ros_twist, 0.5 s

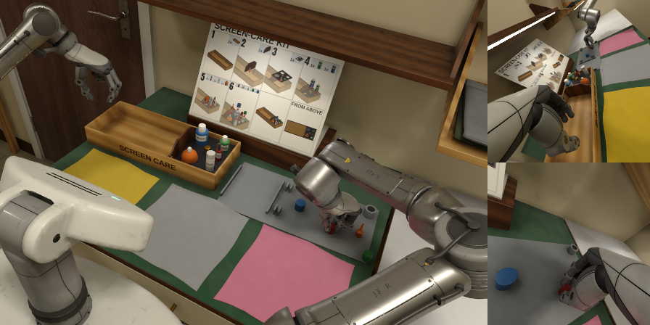R 612 -294 32, 0 0 -100, 70 -71 0, 8, tips 16 37 135, 26 62 136, 7 60 135, -11 44 64. L 621 411 190, -1 0 -100, -50 86 0, 35, tips 14 -25 134, 25 -76 135, 7 -76 135, -11 -43 71. Base. Camera -114 -281 800, 72 24 -65, 39 -92 9

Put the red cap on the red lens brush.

right_twist: {linear: {x: 0.007, y: 0.032, z: 0.102}, angular: {x: 0.00, y: 0.00, z: 0.00}}
right_gripper: {position: 0.000}
right_thumb: {thumb_x: 0.001, thumb_y: 0.002, thumb_z: -0.001}
right_index: {index_x: 0.000, index_y: -0.002, index_z: 0.000}
right_middle: {middle_x: -0.001, middle_y: -0.003, middle_z: -0.001}
right_ring: {ring_x: 0.000, ring_y: 0.002, ring_z: -0.005}
left_twist: {linear: {x: 0.000, y: 0.000, z: 0.000}, angular: {x: 0.00, y: 0.00, z: 0.00}}
left_gripper: {position: 0.035}
left_thumb: {thumb_x: 0.000, thumb_y: 0.000, thumb_z: 0.000}
left_index: {index_x: 0.000, index_y: 0.000, index_z: 0.000}
left_middle: {middle_x: 0.000, middle_y: 0.000, middle_z: 0.000}
left_ring: {ring_x: 0.000, ring_y: 0.000, ring_z: 0.000}
cmd_vel: {linear: {x: 0.000, y: 0.000}, angular: {z: 0.000}}
